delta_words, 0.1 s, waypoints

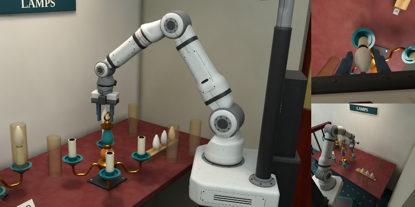R -198 580 1583, 0 100 0, 98 0 -22, 45. Camera 809, 1 30 95, 100 -4 0

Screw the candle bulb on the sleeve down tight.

R right 0 ccw 28
